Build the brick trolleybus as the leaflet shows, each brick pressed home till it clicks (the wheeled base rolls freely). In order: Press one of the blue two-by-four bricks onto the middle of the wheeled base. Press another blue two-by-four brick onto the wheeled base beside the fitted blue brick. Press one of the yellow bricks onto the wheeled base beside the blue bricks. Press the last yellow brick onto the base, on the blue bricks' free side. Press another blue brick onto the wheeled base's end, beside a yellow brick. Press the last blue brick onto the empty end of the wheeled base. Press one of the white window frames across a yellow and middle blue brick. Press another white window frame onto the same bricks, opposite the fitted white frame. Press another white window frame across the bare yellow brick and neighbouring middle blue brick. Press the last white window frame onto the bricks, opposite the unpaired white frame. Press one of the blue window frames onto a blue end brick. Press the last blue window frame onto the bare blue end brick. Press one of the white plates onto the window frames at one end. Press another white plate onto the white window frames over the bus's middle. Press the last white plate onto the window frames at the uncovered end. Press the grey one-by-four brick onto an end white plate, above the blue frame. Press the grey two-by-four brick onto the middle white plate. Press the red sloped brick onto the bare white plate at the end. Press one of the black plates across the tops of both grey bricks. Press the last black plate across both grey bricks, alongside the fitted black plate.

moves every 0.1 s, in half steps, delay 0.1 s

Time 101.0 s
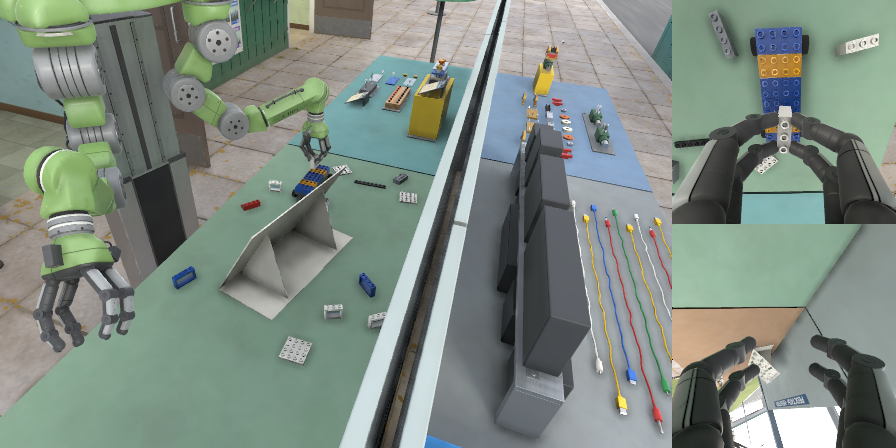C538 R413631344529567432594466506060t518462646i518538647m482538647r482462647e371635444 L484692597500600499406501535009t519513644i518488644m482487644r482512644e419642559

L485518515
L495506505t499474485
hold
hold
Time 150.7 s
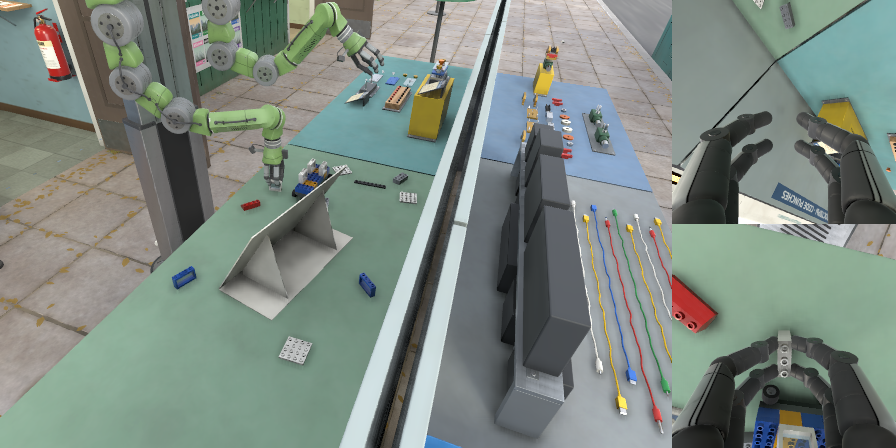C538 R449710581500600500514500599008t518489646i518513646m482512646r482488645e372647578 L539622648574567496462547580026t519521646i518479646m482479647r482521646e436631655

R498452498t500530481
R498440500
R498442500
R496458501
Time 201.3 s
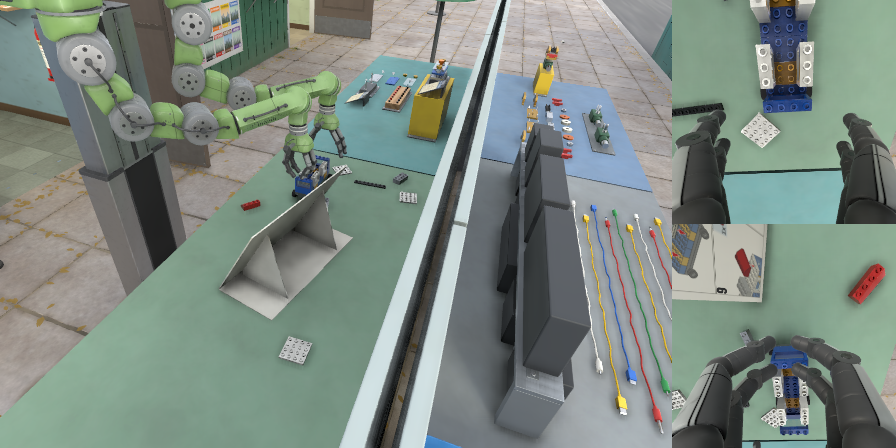C538 R474684554503600498409504540016t518484647i518516647m482516647r482484646e406627520 L497690615500600500411500546126t519574647i518426647m482426647r482574647e421632593

R481466377488526490500 L563524531500572500500t500488500i500511500m500511500r500489500
R479470378488528490500 L559542532502568498500t500490499i500510499m500510499r500490499
R479468378488528490500 L550546527502560498500t500493499i500510499m500509499r500490499
R477466378488528488500 L532544518502542498500t500494499i500511499m500510499r500490499
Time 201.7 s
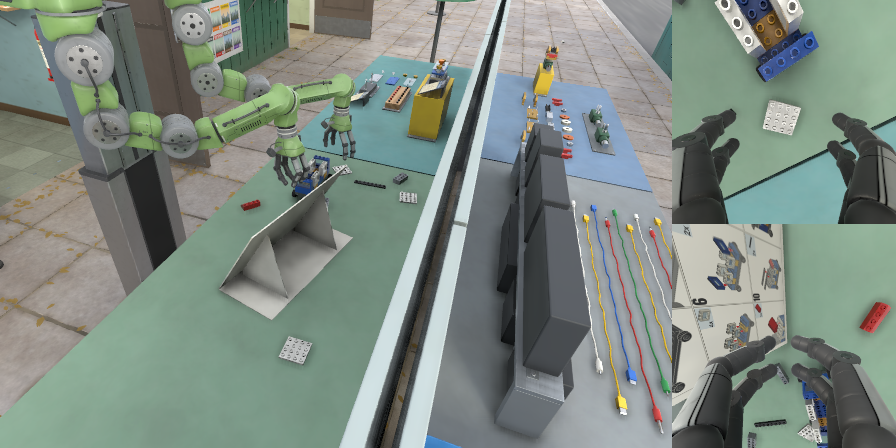C538 R471676528511599489419515557016t518484647i518516647m482516646r482484646e395631508 L510696622499600500444500583106t519561647i518439647m482439647r482561647e435631598

R477466376490528488500 L516536511502524498500t500495500i500512500m500511500r500488500
R475466377490528488500 L505522503502510498500t500494501i500513500m500512500r500488500
R477464376489526486500 Lt500493500i500513494m500512496r500487495
R477464376489526486500 Lt500492500i500512490m500512492r500488490
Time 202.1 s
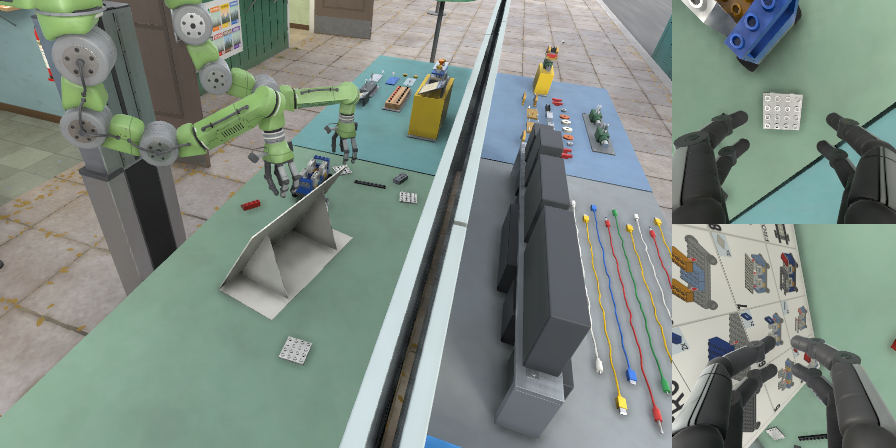C538 R466668499518596479436528572016t518484647i518516647m482516646r482484646e383633498 L514702624499600500459499591080t519552647i518457645m482455646r482544645e441632601

R477464378491526485500 L496500499500500498500t500492500i500506493m500506495r500494494
R477462378491526483500e471500477 Lt500491496i500502495m500504493r500497494
R477460378491526483500e476500478 Lt500491492m500502496
R477460378493526483500e478500482 Lt500493494i500502499m500502498r500498498
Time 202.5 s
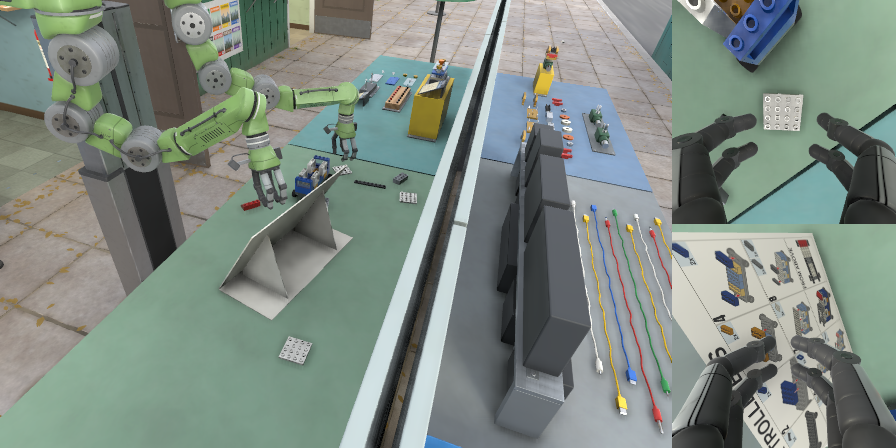C538 R461660473525592470454538580016t518484647i518516647m482516646r482484646e376634492 L514702624500600500459500591061t519540643i518464637m482463637r482536637e440632601

R477460378492526481500 L498498498t500494502i500510497m500510497r500490497
R475458379492526481500 Lt500502502i500500499m500500499r500501500
R473458379494526481500 Lt500499495i500498500
R475456380494524481500 Lt500500494i500495501r500505501
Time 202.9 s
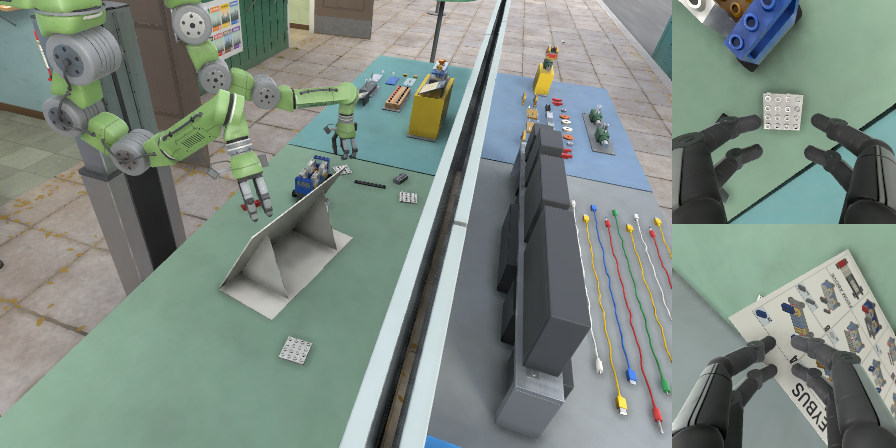C538 R457651447531587462476546585016t518484647i518516647m482516646r482484646e373635488 L514703624500600500459500591055t519538641i518466635m482466636r482534636e440632601

R475454380494524479500 Lt500499495
R476454382496524478500
R474454383496524478500
R474452383496522478500
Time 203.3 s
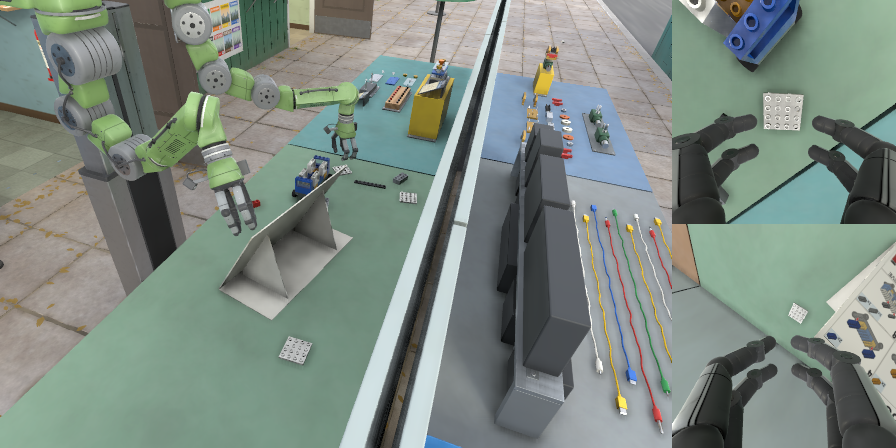C538 R453642425536582455496550587016t518484647i518516647m482516646r482484646e374635484 L514703624500600500459500591056t519537636i518464636m482464636r482536636e440632601

R472452385496522476500
R473452387498522476500
R473452387498520476500
R474454395498518478500
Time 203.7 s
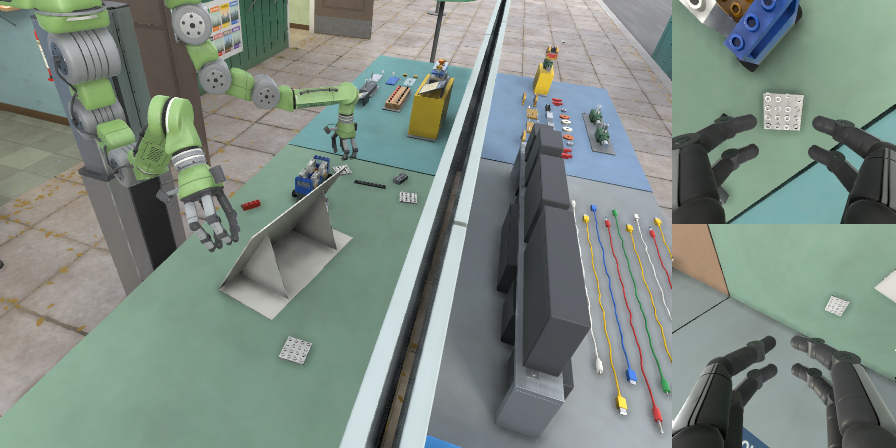C538 R447630396542573447521550584016t518484647i518516647m482516646r482484646e379634471 L514702624500600500459500591056t519537636i518464636m482464636r482536636e440632601

R476460407498516480500
R482466428499514484500
R486476450498510488500
R491486475
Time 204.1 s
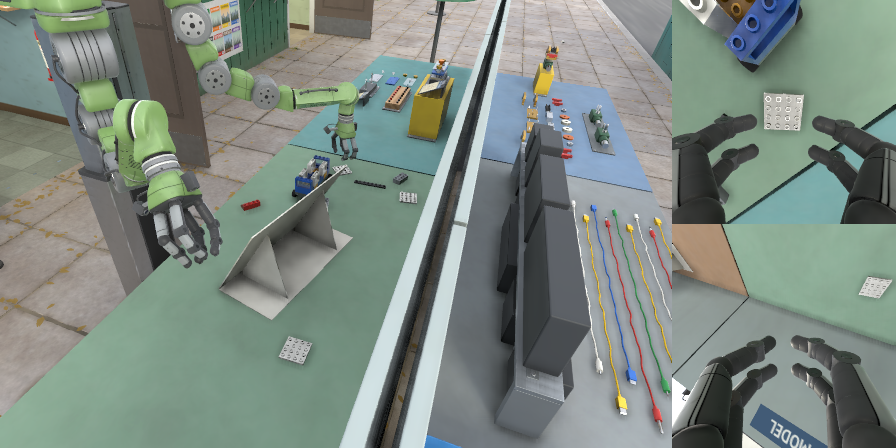C538 R444623381545568442534547582016t518484647i518516647m482516646r482484646e380632464 L514702624500600500459500591056t519537636i518464636m482464636r482536636e440632601

hold
hold
hold
hold
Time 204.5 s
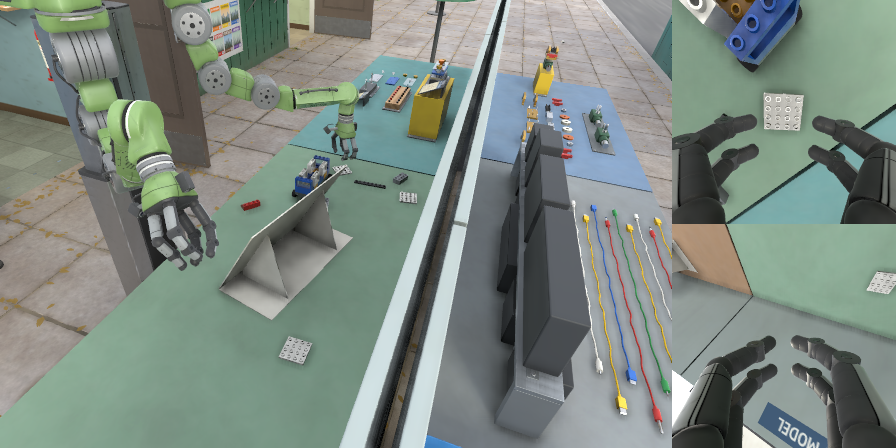C538 R443622379545567441535547581016t518484647i518516647m482516646r482484646e380631462 L514702624500600500459500591056t519537636i518464636m482464636r482536636e440632601

hold
hold
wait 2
L498528498
L498556498500502500500
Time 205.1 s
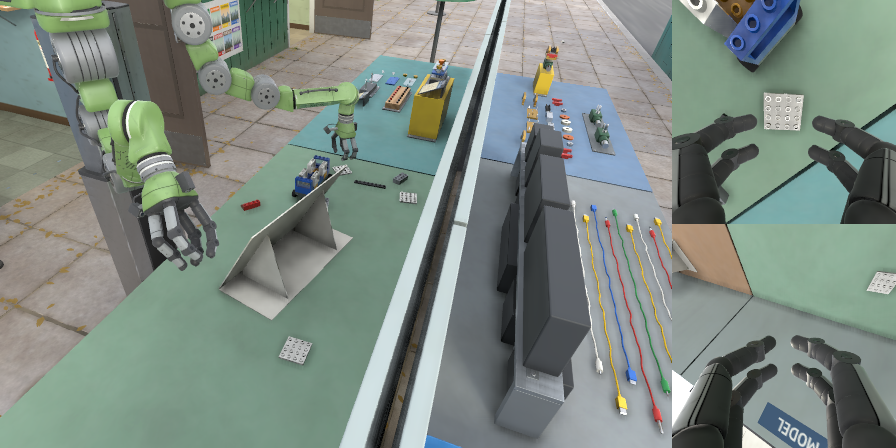C538 R443623379545567441535547581016t518484647i518516647m482516646r482484646e380631462 L514703624500600500459500591056t519537636i518464636m482464636r482536636e440632601

R498500502 L498568498500504500500
L500562498
L498544498
L498522500
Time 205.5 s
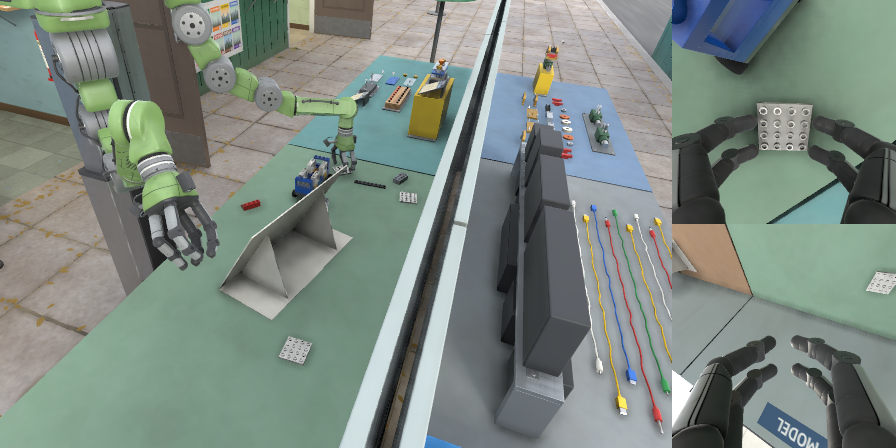C538 R444623379545567441535547581016t518484647i518516647m482516646r482484646e380632462 L514717623499600500460500592056t519537636i518464636m482464636r482536636e443634601

hold
hold
hold
Lt500498498i500503496m500503496r500497496
